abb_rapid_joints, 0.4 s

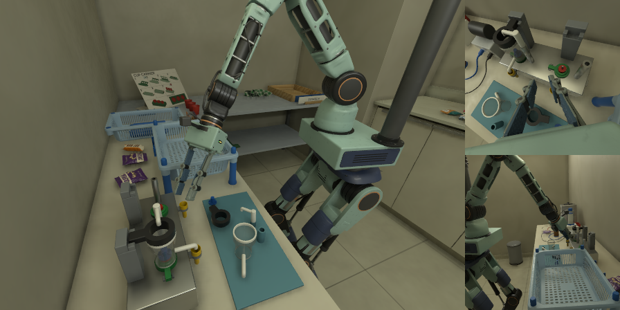R joints 10 35 22 119 -86 -13 -134, 559 194 147, 41 47 -79, 75 -66 0, 33. Torso joints 362. Base. Camera 515 655 509, -15 -86 -49, -99 16 3
MoveAbsJ [9.9,35.0,22.2,118.9,-86.5,-12.7,-134.0], vmax, fine, tool0;
g_MoveTo 32.6;
Set_torso [361.9];
Set_base [0.0,0.0,0.0];

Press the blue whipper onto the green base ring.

MoveAbsJ [-11.4,30.7,2.9,127.3,-40.6,-18.7,-158.9], vmax, fine, tool0;
Set_base [-0.1,0.1,0.0];
